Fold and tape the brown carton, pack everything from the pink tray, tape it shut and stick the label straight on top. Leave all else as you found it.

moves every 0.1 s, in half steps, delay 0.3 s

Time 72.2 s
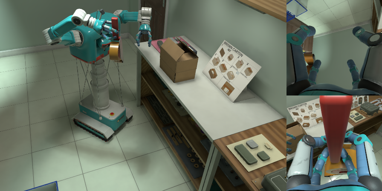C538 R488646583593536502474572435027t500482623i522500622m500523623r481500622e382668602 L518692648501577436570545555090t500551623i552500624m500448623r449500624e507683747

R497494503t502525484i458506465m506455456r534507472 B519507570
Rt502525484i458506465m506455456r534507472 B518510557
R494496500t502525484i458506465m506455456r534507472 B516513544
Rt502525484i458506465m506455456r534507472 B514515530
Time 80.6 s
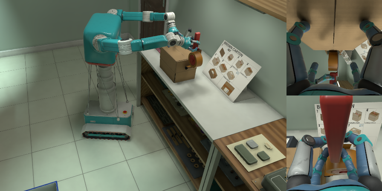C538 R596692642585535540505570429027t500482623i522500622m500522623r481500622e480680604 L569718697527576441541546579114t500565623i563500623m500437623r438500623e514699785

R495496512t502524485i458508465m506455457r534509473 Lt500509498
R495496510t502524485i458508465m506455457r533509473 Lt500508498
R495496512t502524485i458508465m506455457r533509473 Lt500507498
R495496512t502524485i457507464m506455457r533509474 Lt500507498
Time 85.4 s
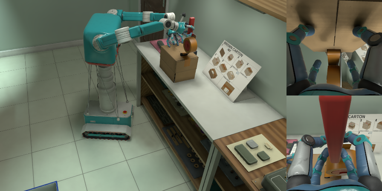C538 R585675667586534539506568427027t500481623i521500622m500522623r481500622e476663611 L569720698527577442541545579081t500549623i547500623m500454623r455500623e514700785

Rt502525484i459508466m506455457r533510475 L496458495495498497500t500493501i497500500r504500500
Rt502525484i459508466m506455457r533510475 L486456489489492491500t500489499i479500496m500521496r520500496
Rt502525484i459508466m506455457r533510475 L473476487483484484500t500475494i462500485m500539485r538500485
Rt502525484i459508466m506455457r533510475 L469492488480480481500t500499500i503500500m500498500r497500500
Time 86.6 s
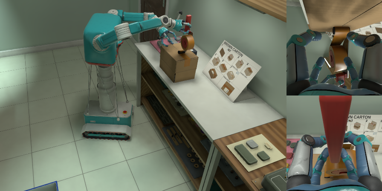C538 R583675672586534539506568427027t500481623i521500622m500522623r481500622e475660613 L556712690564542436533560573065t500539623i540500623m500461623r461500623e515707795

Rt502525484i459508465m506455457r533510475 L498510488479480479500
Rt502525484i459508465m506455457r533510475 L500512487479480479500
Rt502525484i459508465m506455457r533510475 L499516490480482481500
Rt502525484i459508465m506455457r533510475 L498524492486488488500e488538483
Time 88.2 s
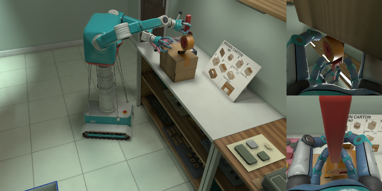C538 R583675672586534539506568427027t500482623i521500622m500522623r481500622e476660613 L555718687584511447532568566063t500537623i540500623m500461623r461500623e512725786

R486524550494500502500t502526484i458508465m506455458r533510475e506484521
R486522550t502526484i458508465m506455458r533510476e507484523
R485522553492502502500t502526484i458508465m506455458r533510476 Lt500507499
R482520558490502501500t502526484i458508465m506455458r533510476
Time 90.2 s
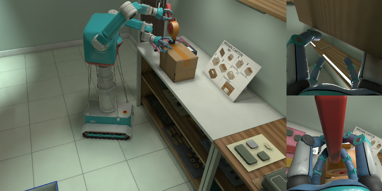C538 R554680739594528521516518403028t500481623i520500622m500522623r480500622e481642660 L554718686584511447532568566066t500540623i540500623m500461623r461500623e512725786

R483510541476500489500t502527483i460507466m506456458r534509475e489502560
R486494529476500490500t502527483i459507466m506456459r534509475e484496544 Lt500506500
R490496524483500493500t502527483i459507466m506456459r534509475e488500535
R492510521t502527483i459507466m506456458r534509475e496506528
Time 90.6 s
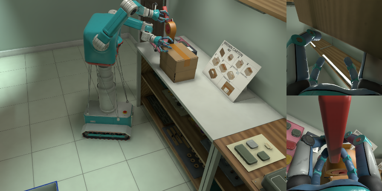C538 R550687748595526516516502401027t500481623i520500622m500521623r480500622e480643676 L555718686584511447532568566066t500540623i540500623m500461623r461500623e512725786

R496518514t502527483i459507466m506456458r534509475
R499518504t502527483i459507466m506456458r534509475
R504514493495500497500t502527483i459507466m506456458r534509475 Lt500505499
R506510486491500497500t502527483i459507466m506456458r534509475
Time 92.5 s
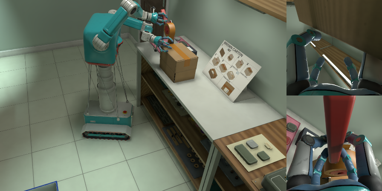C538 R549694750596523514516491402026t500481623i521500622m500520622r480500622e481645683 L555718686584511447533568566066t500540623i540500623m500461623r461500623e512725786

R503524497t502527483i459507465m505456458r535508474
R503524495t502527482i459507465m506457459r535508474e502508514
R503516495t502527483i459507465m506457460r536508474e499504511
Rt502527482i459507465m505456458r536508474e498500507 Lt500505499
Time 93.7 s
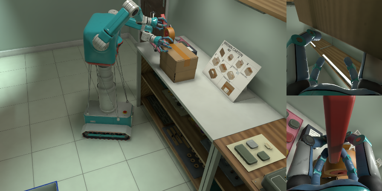C538 R549703750596523514516490402026t500481623i521500622m500520622r479500622e483648685 L555718686584511447533568566065t500539623i540500623m500461623r461500623e512725786

R493460517514500504500t502528482i459506465m506457461r536508473
R501444498516500506500t502528482i459506465m506457461r536508473
R509436481519500509500t502528482i459506465m506457461r536508473
R513432473522500510500t502528482i459506465m505457461r536508473e495478441
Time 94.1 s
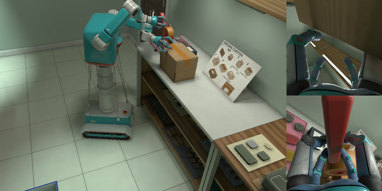C538 R547698755595526516516502401026t500481623i520500622m500520622r479500622e482648685 L555718686584511447532568566066t500540623i540500623m500461623r461500623e512725786

R513434473524498510500t502528482i459506465m505457461r536508473e493482444 Lt500505499
R515432466522498510500t502528482i459506465m505457461r536508473e492484440
R518432455520500511500t502528482i459506465m505457461r537508473e493486435 L503518503
R520430450519500509500t502528482i459506465m505457461r537508473e493490435 L503508503
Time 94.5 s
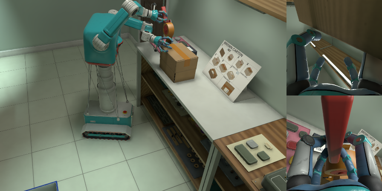C538 R550684750593530521516521403026t500481623i520500622m500520622r479500622e482643673 L555718686584511447532568566066t500540623i540500623m500461623r461500623e512725786

R522432449519500507500t502528481i459506465m505457461r537507472e492494438 L502494501
R524436447519500507500t502528481i459506465m505457461r537507472e493498442 L494470500
R522440443517500507500t502528481i459506465m505457461r537507472e493500442 L482448495
R523442439514500506500t502528481i459506465m505457461r537507472e493502444 L462442493t500497500
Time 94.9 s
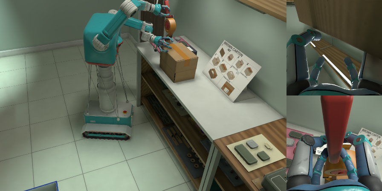C538 R553672741591533526514535407026t500481623i520500622m500521622r479500622e480641659 L555718686584511447532569565067t500541623i540500623m500461623r461500623e512724786

R523444437514500506500t502528481i459506465m505457461r537507472e493506448 L448450493t500495501
R523454437514500506500t502528481i459506465m505457461r537507472e495510449 L463468496
R525468436512500505500t502528481i459506465m505457461r537507472e498514451 L485486498
R526476436512500505500t502528481i459506464m505457461r537507471e499514454 Lt500499500
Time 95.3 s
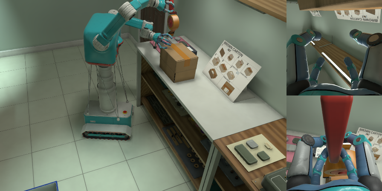C538 R560658727589534531511549414026t500481623i520500622m500521622r479500622e479642646 L548707685584511447532570564068t500543623i540500623m500461623r461500623e513719783

R525478438512500505500t502529481i459506465m505457461r537507471e498516459
R513482461507500502500t502529481i459506465m505457461r537507471
R502490487t502529481i459506465m505457461r537507471
Rt502529480i459506464m505457461r537507471
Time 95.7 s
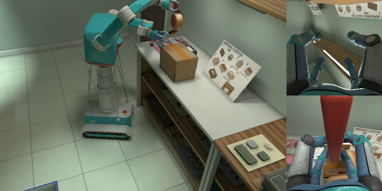C538 R566653713587535534508558419026t500481623i520500622m500521622r479500622e478645636 L547706685584510447531570564066t500540623i540500623m500461623r461500623e513718783

R496496501t502529481i459506465m505457462r537507471
Rt502529481i459506465m505457462r537507471 L498498499
Rt502529481i459506465m505457462r537507471
R496496501500500500500t502529481i459506465m505457462r537507471
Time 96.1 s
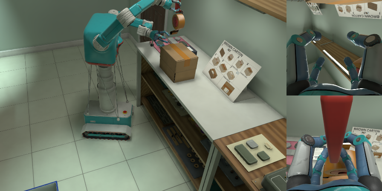C538 R567652711587535535508559420026t500481623i520500622m500521622r479500622e478646635 L547706685584510447532570564066t500540623i540500623m500461623r461500623e513718783

R496498501t502529481i459506465m505457462r538507471 L498498499
Rt502529481i459506465m505457462r538507471
R496496501t502529481i459505465m505457462r538507471
Rt502529481i459505465m505457462r538507471
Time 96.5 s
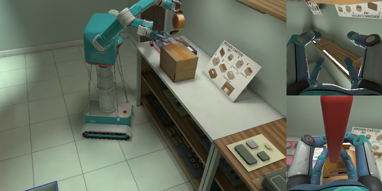C538 R567652711587535535508559420026t500481623i520500622m500521622r479500622e478646635 L547706685584510447532570564066t500540623i540500623m500461623r461500623e512719783

Rt502529481i459505465m505457462r538507471
R494494502507498502500t502529480i459505465m505457462r538506470
R489494505519494507500t502529480i459505465m505457462r538506470
R485494507531488514500t502529480i459505465m505457462r538506470
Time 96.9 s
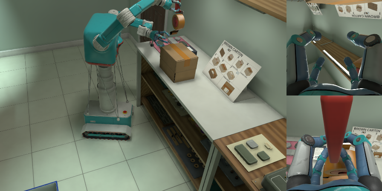C538 R567652711587535535508559420026t500481623i520500622m500521622r479500622e478646635 L547706685584510447532570564066t500540623i540500623m500461623r461500623e513719782

R480492510543484518500t501529480i459505465m505457462r538506470
R478492511549482518500t501529480i459505465m505457462r538506470
R477494513550482520500t501529480i459505465m505457462r538506470
R483488505552484520500t501529480i459505465m505457462r538506470 L500492508501502498500
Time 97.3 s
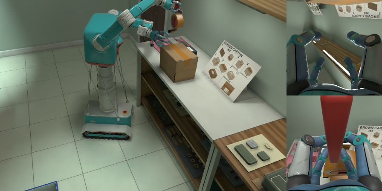C538 R564652713580533549507577436026t500481623i520500622m500521622r479500622e479650630 L547706685584510447532570564066t500540623i540500623m500461623r461500623e512719782

R495480489555490515500t501529480i459505465m505457462r538506470e498526465 L506482527504504493500
R506470473555498510500t501529480i459505465m505457462r538506470 L514470546507504489500
R515460460557504510500t501529480i459505465m505457463r538506470 L518460559510506484500
R519456452557508508500t501529480i459505465m505457463r538506470 L520456567511508482500
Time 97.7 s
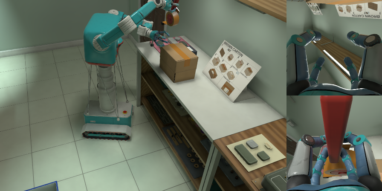C538 R561650714570520568500596472026t500481623i520500622m500521622r479500622e480656622 L548704687584509446534568565066t500540623i540500623m500461623r461500623e513718786

R521458452555508509500t501530480i459505465m505457463r538506470e510540472 L519458570511508482500e503470587
R522464447555510509500t501530479i459505464m504457462r538506469 L513462571513510479500
R532470426555518510500t501530479i459505464m504457462r538506469 L508466575515510479500
R536474412555522510500t501530479i459505464m504457462r538506469 L503468579516510476500
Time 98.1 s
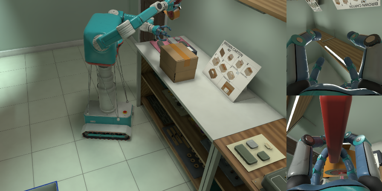C538 R566641705572496569493599513026t500481623i520500622m500521622r479500622e480661616 L552696701582503442545558567066t500540623i540500623m500461623r461500623e515713802

R536478404553526509500t501530479i459505464m504457462r538506469 L498470582515512474500
R534486400553528511500t501530480i459505465m504457463r538506469e519566486 L496474583515512474500
R535498393552530513500t501530480i459505465m504457463r538506469e511556486 L492478584515512474500
R533510390548532515500t501530480i459505465m504457463r538506469e504548486 L488480583517512474500
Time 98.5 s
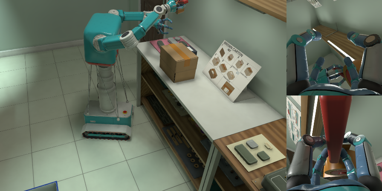C538 R574636686583478551491585551026t500481623i520500622m500521622r479500622e486679610 L553690718577496436560541569066t500540623i540500623m500461623r461500623e511708823

R531522388547532517500t501530479i459505465m504457463r538506469e503542489 L485482582517512474500
R529530389546532520500t501530479i459505465m504457463r538506469e499530490 L481486583517512474500
R524542392543532525500t501530479i459505465m504457463r539506469e495522489 L479490582517512474500
R519550396542532527500t501530479i459505465m504457463r539506469e490510488 L474492581517512474500
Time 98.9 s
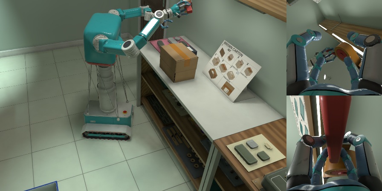C538 R582639664594475525497564577026t500481623i520500622m500521622r479500622e487689607 L552686734570491429571522567066t500540623i540500623m500461623r461500623e501703845

R516560399540532528500t501530479i459505465m504457463r539505469e488506487 L472494580517512474500
R512564400540532528500t501530479i459505465m504457463r539505469e493506492 L468498581517512472500
R504576409539530532500t501530479i459505465m504457463r539505468e493508492 L465502579517512472500
R499582421538526537500t501530479i459505465m504457463r539505468e494506493 L462508576517512474500
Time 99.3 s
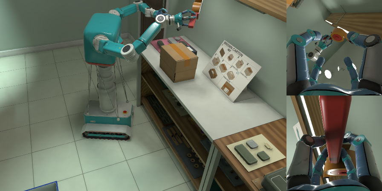C538 R588652637599493492510535593026t500481623i520500622m500521623r479500622e485692604 L546684754560487421579496561066t500540623i540500623m500461623r461500623e484700861

R494582426538524537500t501530479i459505465m504457463r539505468e494508493 L459508573519512473500
R489584435538522537500t501530479i459505465m504457463r539505468e496508495 L456512570517512474500
R483584451541518538500t501530479i459505465m504457463r539505468 L456514568517512474500
R476584463539516540500t501530479i459505465m504457463r539505468 L454518568515512474500
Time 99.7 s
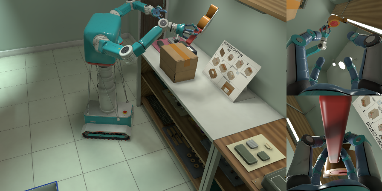C538 R589671618593525473524513596026t500481623i520500622m500521623r480500622e483694602 L539686771550487415581472552066t500540623i540500623m500461623r461500623e466704872

R474582470539512540500t501530479i459505465m504457463r539505468 L449518566513512475500
R475576478541510540500t501530479i459504465m504457463r539505468 L447524560514512477500
R473564494543504539500t501530479i459504465m504457462r539505468 L445528552513512479500e440544508
R473554506543500537500t501530479i459504465m504457462r539505468 L440534550513510479500
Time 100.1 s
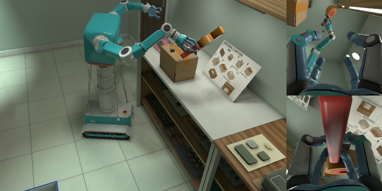C538 R585690609579556473534497594026t500481623i520500622m500521623r480500622e484696602 L530690784541489410578453541066t500540623i540500623m500461623r461500623e450711877

R472548511542498535500t501530479i459504465m504457462r538505468 L439536546511508480500
R474544512540498534500t501530479i459504465m504457462r539505468 L443534538509508483500
R480534508531500526500t501530479i459504465m504457462r539505468 L456526528507508488500
R487520506521500515500t501530479i459504465m504457462r539505468 L472514519504506493500
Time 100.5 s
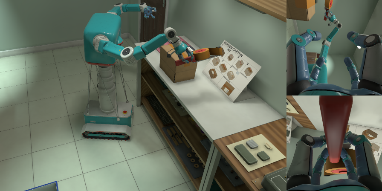C538 R579707609553585497541478589026t500481622i520500622m500521623r480500622e487697605 L516699796532493406570435529066t500540623i540500623m500461623r461500623e436720878

R492504502510500505500t501530479i459504465m504457462r539505468 L486504508501502496500
R496496501504500499500t501530479i459504465m504457462r539505467
Rt501530479i459504465m504457462r539505467
Rt501530479i459504465m504457462r539505467 L498498501
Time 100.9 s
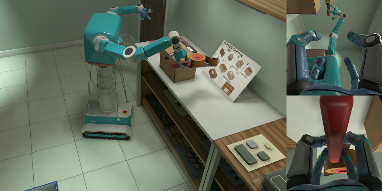C538 R576713610540591511544470584026t500481622i520500622m500521623r480500622e489697608 L510703800529495404567430524066t500540623i540500623m500461623r461500623e429725878

Rt501530479i459504465m504457462r539505467
Rt501530479i459504465m504457462r539505467
R499492498t501530479i459504465m504457462r539505467
Rt501530479i459504465m504457462r539505467
Rt501530479i459504465m504457462r539505467
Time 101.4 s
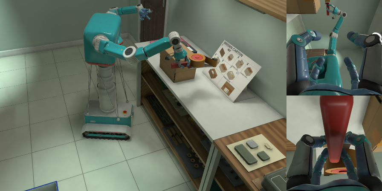C538 R575713610540591512544470584026t500481622i520500622m500521623r480500622e489697607 L509703800529495404567429524066t500540623i540500623m500461623r461500623e429726877

Rt501530479i459504465m504457462r539505467
R498494501t501530479i459504465m504457462r539505467
Rt501530479i459504465m504457462r539505467
Rt501530479i459504465m504457462r539505467 B498500497
Rt501530479i459504465m504457462r539505467 B492500489
Rt501530479i459504465m504457462r539505467 B486500479
Rt501530479i459504465m503457462r539505467 B480500470
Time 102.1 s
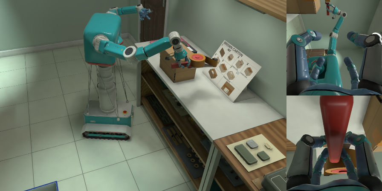C538 R576713610540591511544470584026t500481622i520500622m500521623r480500622e489697608 L509703800529495404567429524066t500540623i540500623m500461623r461500623e429726877

R494492500503500495500t501530479i459504465m503457462r539505467 B473499460
Rt501530479i459504465m503457462r539505467 B467499450
R493492498t501530479i459504465m503457462r539505467 L496496499 B463498439
Rt501530479i459504465m503457462r539505467 B458498429
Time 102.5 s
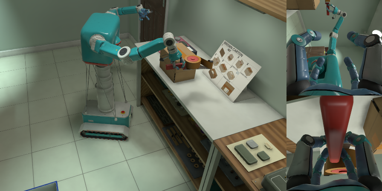C538 R561713602541591509549470582026t500481622i520500622m500521623r480500622e471697604 L506703796523495403568429520066t500540623i540500623m500461623r461500623e431726878

R498494501t501530479i459504465m503457462r539505467 L500498500 B454498418
R496494499t501530479i459504465m503457462r539505467 B451497408
Rt501530478i459504465m503457462r539504466 B448498398
R496492499t501530479i459504465m503457462r539504466 L498496501500502500500 B446496396
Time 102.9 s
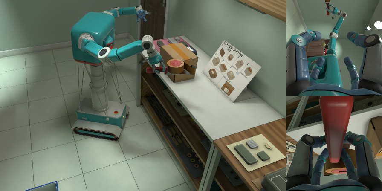C538 R520713586543590503561469573026t500481622i520500622m500521623r480500622e434697602 L496703786507495400570429509066t500540623i540500623m500461623r461500623e435726879

Rt501530479i459504465m503457462r539504466 B445495393
Rt501530479i459504465m503457462r539504466 L500498500 B444495390
Rt501530479i459504465m503457462r539504466 B444493391
Rt501530479i459504465m503457462r539504466 B445492393
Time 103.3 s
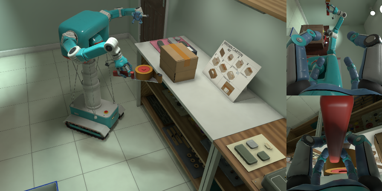C538 R470713573542590495574469560026t500481622i520500622m500521623r480500622e382697607 L486703774487495401571430495066t500540623i540500623m500461623r461500623e446725876

Rt501530479i459504465m503457462r539504466 B447490396
Rt501530479i459504465m503457462r539504466 B449489399
Rt501530479i459504465m503457462r539504466 B451487404
Rt501530479i459504465m503457462r539504466 B455486410
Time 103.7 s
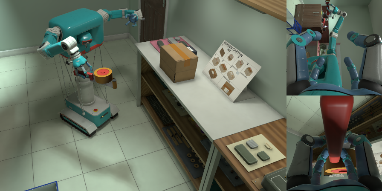C538 R401713571540590484587469538026t500481622i520500622m500521623r480500622e333697623 L469703760462495408567429476066t500540623i540500623m500461623r461500623e456725870

Rt501530479i459504465m503457462r539504466 L501498502 B460484417
Rt501530479i459504465m503457462r539504466 B464483422
R502496499t501530479i459504465m503457462r539504466 L501498502 B469482430
R502494501t501530479i459504465m503457462r539504466 B475480440
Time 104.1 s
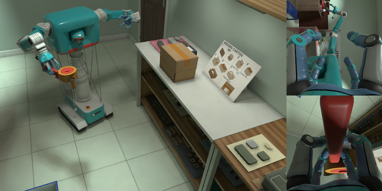C538 R360713578537590477592469524026t500481622i520500622m500521623r480500622e297697643 L458703754447495415562429466066t500540623i540500623m500461623r461500623e463725864

Rt501530479i459504465m503457462r539504466 B481479449
R504496499t501530479i459504465m503457462r539504466 L502498501 B488478458
Rt501530479i459504465m503457462r539504466 L501498502 B495477470
Rt501530479i459504465m503457462r540504466 L500498500500498500500 B505476487
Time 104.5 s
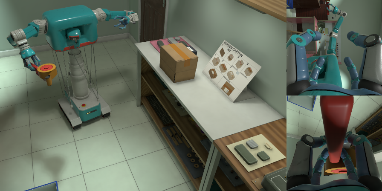C538 R334713586534590474594469514026t500481622i520500622m500521623r480500622e280697656 L450703751438495421558429459066t500540623i540500623m500461623r461500623e467725860

R504496499t501530479i459504465m503457462r540504466 L500498500 B517475505
R508498498t501530479i459504465m503457462r540504466 B528476519
R510498497t501530479i459504465m503457462r540504465 L506500500 B537477521
Rt501530479i459504465m503457462r540504465 L501498502 B546477521
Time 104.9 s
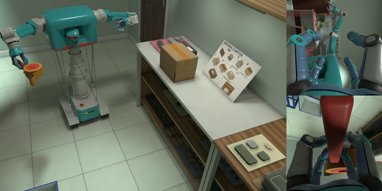C538 R316713587531590470595469504026t500481622i520500622m500521623r480500622e272697658 L448702739432495427554429454066t500540623i540500623m500461623r461500623e476725845

Rt501530479i459504465m503457462r540504465 B553478522
Rt501530479i459504465m503457462r540504465 B558480522
Rt501530479i459504465m503457462r540504465 L501498502 B563481522
Rt501530479i459504465m503457462r540504465 B564482522
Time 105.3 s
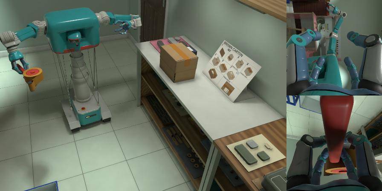C538 R326713569531590470595469504026t500481622i520500622m500521623r480500622e282697640 L457703722431495427554429454066t500540623i540500623m500461623r461500623e486726827

Rt501530479i459504465m503457462r540504465 B564483523
Rt501530479i459504465m503457462r540504465 B561484523
Rt501530479i459504465m503457462r540504465 B556485523
Rt501530479i459504465m503457462r540504465 B549486523
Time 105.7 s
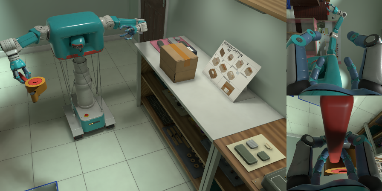C538 R339713544531590471595469504026t500481622i520500622m500521623r480500622e295697615 L470703697431495428554430454066t500540623i540500623m500461623r461500623e499726802

Rt501530479i459504465m503457462r540504465 B542486523
R499492504t501530479i459504465m503457462r540504465 B532487523
Rt501530479i459504465m503457462r540504465 B521487523
Rt501530479i459504465m503457462r540504465 B510487523
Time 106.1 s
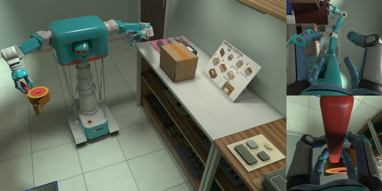C538 R350713523531591471595469504026t500481622i520500622m500521623r480500622e305697596 L482703676431495428554430454066t500540623i540500623m500461623r461500623e510726782

Rt501530479i459504465m503457462r540504465 B504487525
Rt501530479i459504465m503457462r540504465 B505488522
Rt501530479i459503465m503457462r540504465 B510489524
Rt501530479i459503465m503457462r540504465 B516490536
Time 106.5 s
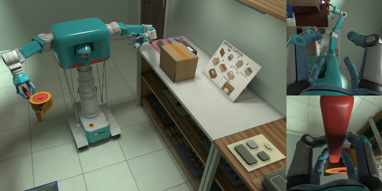C538 R359713515532590471595469507026t500481622i520500622m500521623r480500622e311697588 L486703672433495426555430456066t500540623i540500623m500461623r461500623e510726780

Rt501530479i459503465m503457462r540504465 B521491552
R503492503t501530478i459503465m503457462r540504464 L502498506 B526493566
R505494503498498499500t501530478i459503465m503457462r540504464 B532495576
Rt501530479i459503465m503457462r540504464 B537498583
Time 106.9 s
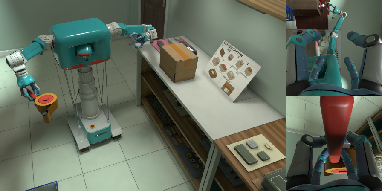C538 R366713509532590472595469509026t500481622i520500622m500521623r480500622e319697579 L490703669435495424556430457066t500540623i540500623m500461623r461500623e511726778

R504496499t501530479i459503465m503457462r540504464 B541500589
Rt501530479i459503465m503457462r540504464 B546503589
R502494501t501530479i459503465m502457462r540504464 B549506585
Rt501530479i459503465m502457462r540504464 L501498502 B552509584
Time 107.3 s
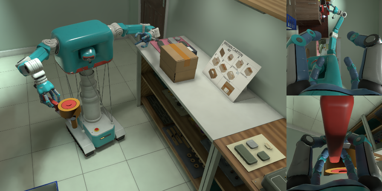C538 R407713497537590478592469525026t500481622i520500622m500521623r480500622e352697555 L502703675449495414563430467066t500540623i540500623m500461623r461500623e503726787

Rt501530479i459503465m502457462r540504464 B555511578
Rt501530479i459503465m502457462r540504464 B557513568
Rt501530479i459503465m502457462r540504464 B557515560
R495494497t501530479i459503465m502457462r540504464 B557517559
